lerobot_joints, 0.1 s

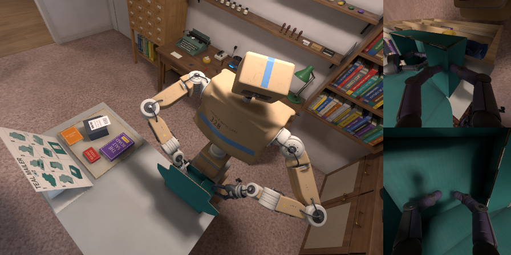R joints 81 15 -110 98 -40 -10 82, 346 -1 925, 5 47 -88, 8 88 47, 21, tips 0 -18 145, 0 20 146. L joints 35 55 -53 137 -61 -26 64, 279 147 980, 23 -57 -79, -7 80 -60, 13, tips 0 14 142, 0 -16 142. Torso joints 612. Base. Camera 677 128 1932, -53 -30 -79, -64 75 15
{"right_j1.pos": 80.8, "right_j2.pos": 14.9, "right_j3.pos": -109.8, "right_j4.pos": 97.7, "right_j5.pos": -40.5, "right_j6.pos": -9.6, "right_j7.pos": 81.8, "right_grip.pos": 17, "right_thumb_x.pos": 0.0, "right_thumb_y.pos": -18.3, "right_thumb_z.pos": 144.7, "right_index_x.pos": 0.0, "right_index_y.pos": 19.6, "right_index_z.pos": 146.5, "left_j1.pos": 35.5, "left_j2.pos": 55.4, "left_j3.pos": -53.4, "left_j4.pos": 137.1, "left_j5.pos": -61.0, "left_j6.pos": -25.6, "left_j7.pos": 63.8, "left_grip.pos": 11, "left_thumb_x.pos": 0.0, "left_thumb_y.pos": 14.0, "left_thumb_z.pos": 141.5, "left_index_x.pos": 0.0, "left_index_y.pos": -16.0, "left_index_z.pos": 141.7, "t1.pos": 611.9, "forward.pos": 0.0, "left.pos": 0.0, "turn_left.pos": 0.0}

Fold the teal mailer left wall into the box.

{"right_j1.pos": 79.9, "right_j2.pos": 14.8, "right_j3.pos": -110.3, "right_j4.pos": 97.0, "right_j5.pos": -39.9, "right_j6.pos": -9.8, "right_j7.pos": 80.8, "right_grip.pos": 34, "right_thumb_x.pos": 0.0, "right_thumb_y.pos": -39.6, "right_thumb_z.pos": 149.8, "right_index_x.pos": 0.0, "right_index_y.pos": 18.9, "right_index_z.pos": 146.4, "left_j1.pos": 35.6, "left_j2.pos": 55.2, "left_j3.pos": -53.6, "left_j4.pos": 136.6, "left_j5.pos": -61.5, "left_j6.pos": -25.3, "left_j7.pos": 63.4, "left_grip.pos": 5, "left_thumb_x.pos": 0.0, "left_thumb_y.pos": 14.2, "left_thumb_z.pos": 142.3, "left_index_x.pos": 0.0, "left_index_y.pos": -13.2, "left_index_z.pos": 142.1, "t1.pos": 611.4, "forward.pos": 0.0, "left.pos": 0.0, "turn_left.pos": 0.0}
